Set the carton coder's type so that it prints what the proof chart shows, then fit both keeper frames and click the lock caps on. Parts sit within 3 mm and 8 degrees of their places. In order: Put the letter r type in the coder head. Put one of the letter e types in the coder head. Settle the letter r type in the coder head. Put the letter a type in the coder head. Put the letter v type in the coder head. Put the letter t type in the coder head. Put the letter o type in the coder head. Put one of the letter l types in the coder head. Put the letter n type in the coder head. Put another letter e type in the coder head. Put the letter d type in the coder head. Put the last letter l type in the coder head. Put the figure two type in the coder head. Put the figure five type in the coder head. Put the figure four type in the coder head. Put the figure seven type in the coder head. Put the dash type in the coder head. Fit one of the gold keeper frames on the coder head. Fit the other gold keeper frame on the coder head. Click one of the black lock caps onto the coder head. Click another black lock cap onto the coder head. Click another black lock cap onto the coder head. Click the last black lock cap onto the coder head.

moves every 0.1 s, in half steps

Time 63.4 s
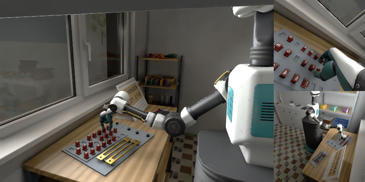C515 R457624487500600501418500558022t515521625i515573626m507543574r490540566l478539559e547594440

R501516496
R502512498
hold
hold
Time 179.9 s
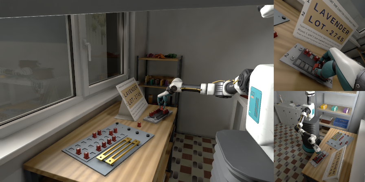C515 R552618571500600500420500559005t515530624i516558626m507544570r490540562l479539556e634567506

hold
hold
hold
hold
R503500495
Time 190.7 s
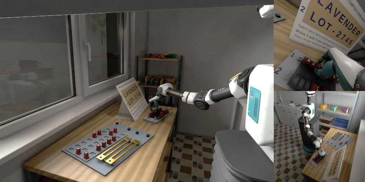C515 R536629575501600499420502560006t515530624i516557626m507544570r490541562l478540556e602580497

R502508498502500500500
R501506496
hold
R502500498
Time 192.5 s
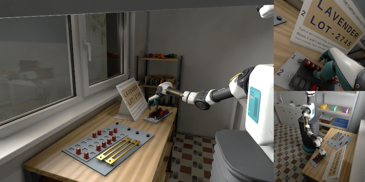C515 R535626574501600499420502560022t515520625i515571626m507544571r490540564l478540557e604581497

R442474409m499500503r500500502
R430490393
R430494391
R430496393500498500500i500499500
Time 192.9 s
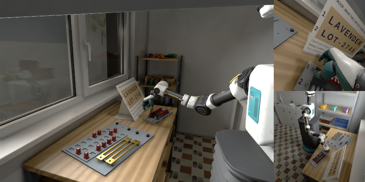C515 R522622556501600500420501560022t515521625i515573626m506543574r490540566l479539559e602588491

R430496393
R430496393
R430496391
R430496393500498500500
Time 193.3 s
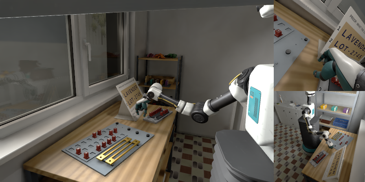C515 R509622536501600500420501559022t515521625i515573626m506543574r490540566l479539559e592596480

R428496393
R430498393
R430496393500498502500
R430496391
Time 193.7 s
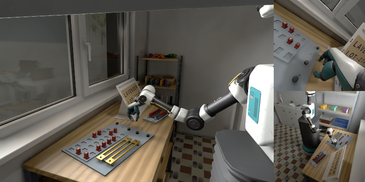C515 R495622517501600500419501559022t515521625i515573626m506543574r490540566l479539559e580599465

R430496393
R430496393
R430496393
R430496393
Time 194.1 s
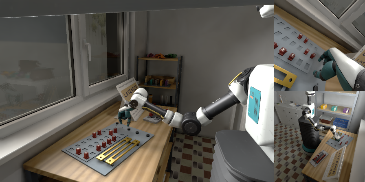C515 R481621497501600500419501558022t515521625i515573626m506543574r490540566l479539559e569598450

R432498393
R432498397500498502500
R435498400
R445504417
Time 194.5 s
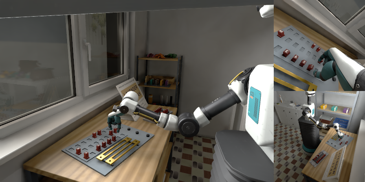C515 R470622480500600500418500558022t515521625i515573626m506543574r490540566l479539559e561592437

R461510437
R481516464
R494520485
R500516498
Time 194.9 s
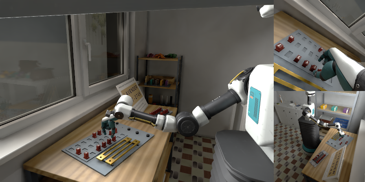C515 R463625470500600500418500558022t515521625i515573626m506543574r490540566l479539559e558589432

R502512500
hold
hold
hold
R502496498
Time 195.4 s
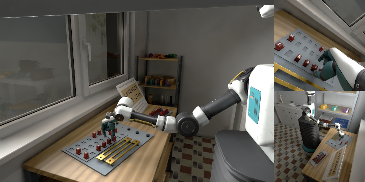C515 R463627470500600500418500558022t515521625i515573626m506543574r490540566l479539559e558590432

hold
hold
R502498500
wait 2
R502514498t500506500i500494500
R502530498
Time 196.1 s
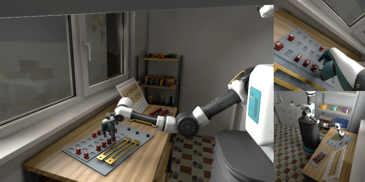C515 R463629470500600500418500557018t515524625i516570626m506543574r490540566l479539559e558590432

R504536497i500494500
R502526498t500505500i500494500
R502512498t500505500i500494500
Rt500505500i500494500
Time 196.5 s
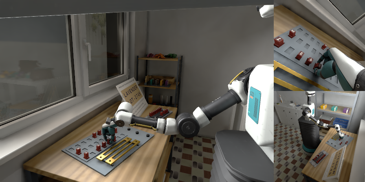C515 R463634470500600500418500558008t515530625i516563626m506544574r490540566l479539559e559591432

Rt499505500i500494500
Rt499505500i500494500
Rt500501499i500496499
Rt501504498i501495498m500500499r500500499l500500499
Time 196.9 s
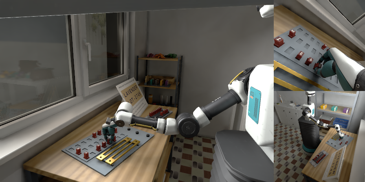C515 R463634470500600500418500558005t515531625i516559626m506544574r490540566l479539559e559591432

Rm500500497r500500497l500500498
Ri501497499
Ri500497499m500500497r500500497l500501498
R502488498
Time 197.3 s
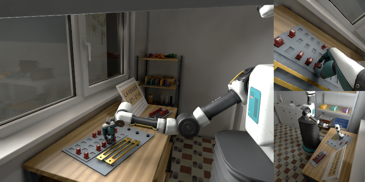C515 R463634470500600500418500558005t515532624i516559626m506544571r490540563l478540557e559591432

R502476498
R504456499
R507434503m500500498r500501499l501500499
R524426523
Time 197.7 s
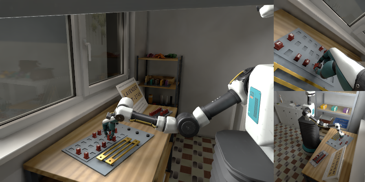C515 R463625471500600500418500558005t515532624i516559626m506544570r490541562l479540556e559591432

R550438553
R575460582
R586480593
R589490596
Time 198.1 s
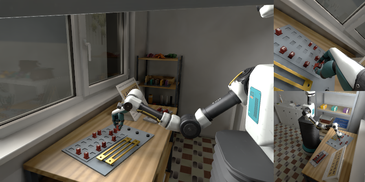C515 R477619486500600500418500558005t515532624i516559626m506544569r490541561l479540556e565596440

R589494596500502500500
R589492596
R589492596
R589492596
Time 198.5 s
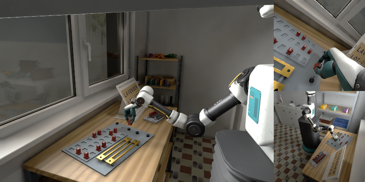C515 R493618504499600500419500558005t515532624i516559626m506544569r490541561l479540556e577602455

R589494596
R589494596500502498500
R589494596
R589492598
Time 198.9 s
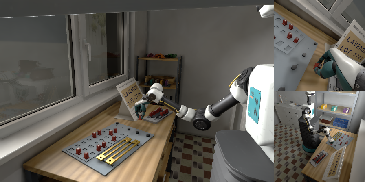C515 R510618522500600500419500559005t515532624i516559626m506544569r490541561l479540556e593602473

R589492596
R591492596
R591492596500502500500
R591492596
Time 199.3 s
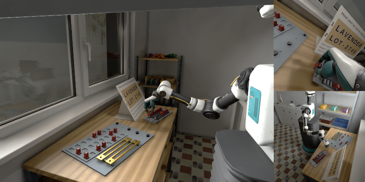C515 R526618540500600500419501559005t515532624i516559626m506544569r490541561l479540556e614593491

R589492596
R579496587
R565502569
R543510544
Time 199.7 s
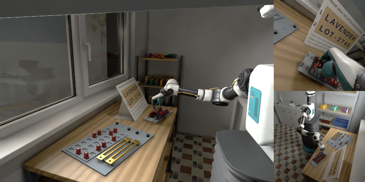C515 R540618556500600499419501559005t515532624i516559626m506544569r490541561l479540556e629578502

R523516521
R509518505502500502500
R502516498
R502510498
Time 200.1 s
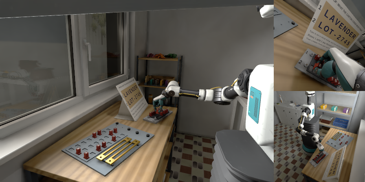C515 R542622557500600500419500559005t515532624i516559626m506544569r490541561l479540556e632576502

hold
hold
hold
R499512496
R499530494502500502500
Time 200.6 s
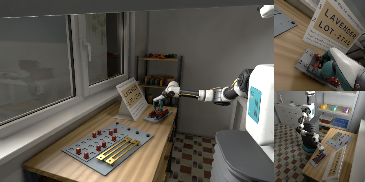C515 R542623558500600500419500559005t515532624i516559626m506544569r490541561l479540556e631577501

R501538494
R501530496
R502520498
R500514498
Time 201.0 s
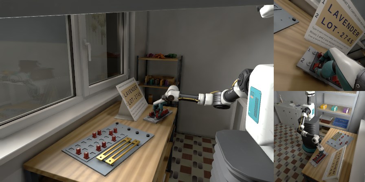C515 R542630557499600501420499559005t515532624i516559626m506544569r490541561l479540556e630582499

R502510498
R502508498
R502504498
R500500498
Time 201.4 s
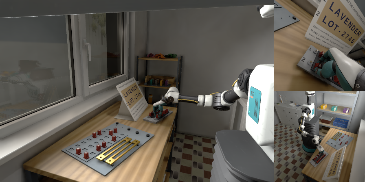C515 R542632557499600501419499559005t515532624i516559626m506544569r490541561l479540556e630584498

hold
R502498498
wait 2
R502496498t500503500
Rt500501500i500499500
R502494498t500499500i500501500
R502492498t500497500i500503500
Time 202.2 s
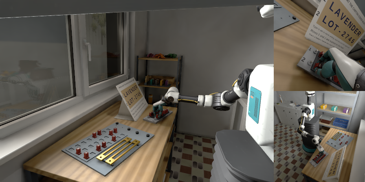C515 R542632557499600501420499559005t515532624i516560626m506544569r490541561l479540556e630584498

R502480498t500495500i499505500
R499468496t500488500i499513500m500500502r500500502l500500502
R490452485t500492500i499511500m500499503l500499502
R475446467m500499504l500499503
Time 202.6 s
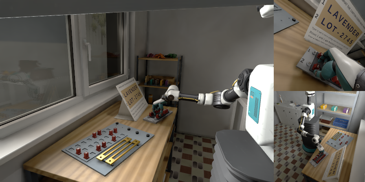C515 R541627557499600501420499559020t515522624i515570626m506544571r490541563l479540557e631581499

R451454442m500500502r500500502
R432472419m500500502r500500502
R419490405l500500501
R417496401r500499501
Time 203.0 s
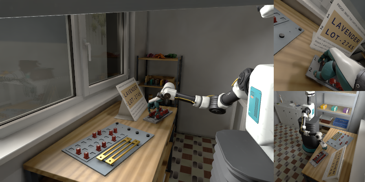C515 R530622544499600501420498559022t515521624i515573626m506543573r490541565l478539559e622589494

R417496401
R417496403498498500500
R417496403
R417498403
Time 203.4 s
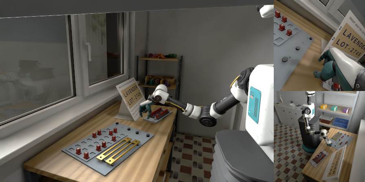C515 R514622527499600500419499559022t515521624i515573626m506543574r490540566l478539559e603601479

R417498401
R417496401
R417496403500498498500
R417496403
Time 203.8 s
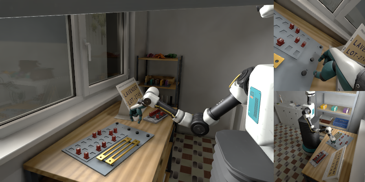C515 R498622509499600500419499559022t515521624i515573626m506543574r490540566l478539559e585604461

R419496403
R419496403
R417496403
R417496403
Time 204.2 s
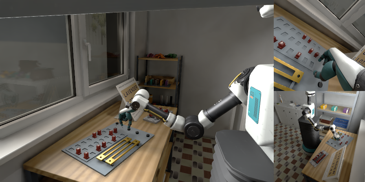C515 R483622491500600500419500558022t515521624i515573626m506543574r490540566l478539559e571600446

R417496401
R419496401
R419496405
R424500410500498500500
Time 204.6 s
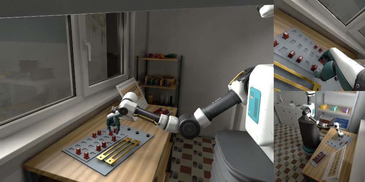C515 R467622473500600500419500558022t515521624i515573626m506543574r490540566l478539559e560592433

R437504426
R455510444
R477516469
R492518485
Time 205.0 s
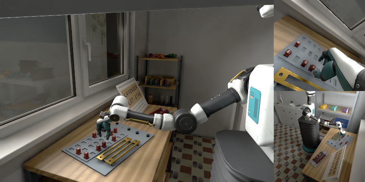C515 R457623463501600500418501558022t515521624i515573626m506543574r490540566l478539559e554584428

R502516498
R502510500
R502504500
hold
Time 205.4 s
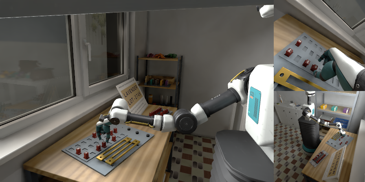C515 R457627462500600500418500558022t515521624i515573626m506543574r490540566l478539559e554585428

hold
hold
R504514497t500505500i500494500
R504532497
R504538497i500494500
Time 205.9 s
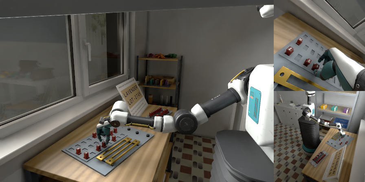C515 R457631462500600500418500557016t515525624i515569626m506543574r490540566l478539559e555585428

R502526500t500504500i501493500
R502512500t500504500i501494500
Rt500504500i501493500
Rt500504500i500494500
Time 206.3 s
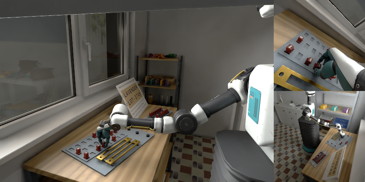C515 R457634462500600500418500558008t515529624i516561626m506543574r490540566l478539559e555585429

Rt500504500i500494500
Rt499504500i500494500
Rt500502500i501496499
Rt500503499i501495498m500500498r500501499l501500499
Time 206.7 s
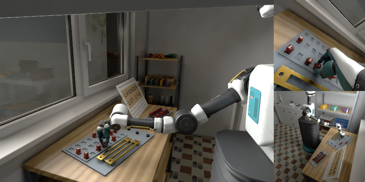C515 R457634462500600500418500558005t515530625i516558626m506543574r490540566l478539559e555585429

Rm500500497r500501498l501500498
Rt501504499i500497499r500500497l501500497
R502490498m500500497r500500497
R502478498
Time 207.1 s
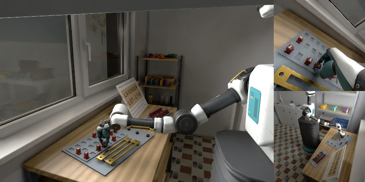C515 R457633462500600500418500558005t515530625i516558626m506544570r490540562l479539556e555585429

R502458498
R504438499
R519430517
R543436546
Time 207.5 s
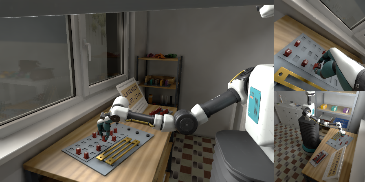C515 R459623464500600500418500558005t515530625i516558626m506544570r490540562l479539556e555585429

R568456575
R579474587
R584488593500502500500
R584494593
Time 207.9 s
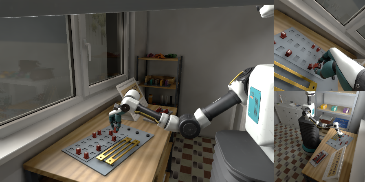C515 R473619480500600500419500558005t515530625i516558626m506544570r490540562l479539556e562594436

R584494593
R584494591
R584494593
R584494593
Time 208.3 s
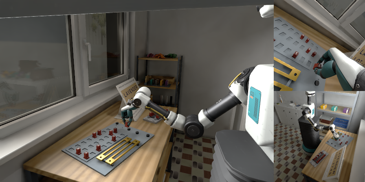C515 R487619496500600500419500558005t515530625i516558626m506544570r490540562l479539556e573601450

R585494595
R582494593
R582494591500502500500
R584492591
